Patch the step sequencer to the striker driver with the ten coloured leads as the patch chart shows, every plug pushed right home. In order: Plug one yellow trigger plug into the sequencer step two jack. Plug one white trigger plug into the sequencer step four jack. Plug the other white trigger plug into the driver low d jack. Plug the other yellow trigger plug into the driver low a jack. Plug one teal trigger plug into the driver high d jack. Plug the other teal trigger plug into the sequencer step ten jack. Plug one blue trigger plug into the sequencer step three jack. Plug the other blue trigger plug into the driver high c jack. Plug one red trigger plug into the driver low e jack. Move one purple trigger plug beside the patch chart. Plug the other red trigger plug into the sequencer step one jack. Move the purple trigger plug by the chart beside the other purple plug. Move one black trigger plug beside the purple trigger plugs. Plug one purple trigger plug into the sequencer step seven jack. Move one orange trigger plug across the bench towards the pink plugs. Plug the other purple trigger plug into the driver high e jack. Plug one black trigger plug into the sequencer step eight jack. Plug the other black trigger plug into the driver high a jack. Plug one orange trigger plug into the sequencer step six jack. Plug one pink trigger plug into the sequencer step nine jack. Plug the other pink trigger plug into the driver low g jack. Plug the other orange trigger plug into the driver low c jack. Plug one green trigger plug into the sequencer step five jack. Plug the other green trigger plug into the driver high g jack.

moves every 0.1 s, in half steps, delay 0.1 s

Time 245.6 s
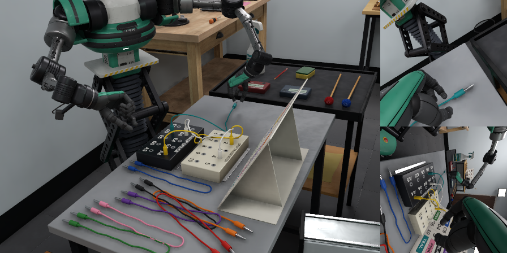C528 R447633521567571477532500595008t515530624i516563625m506544574r490540566l479539560e372609579 L540674649501600505594500467008t515470625i515436626m506457574r490460566l478461560e540585702

L485526532499504498500e500504522
L485532535500504500500e499508520
L490532524
L494532509
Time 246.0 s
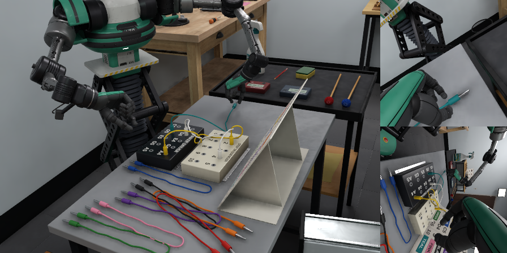C528 R447633521567571477532500595008t515530624i516563625m506544574r490540566l479539560e372609579 L537679654502600505594500465008t515470625i515436626m506457574r490460566l479461559e540586705

L499524498
L501514497
L500506500
hold
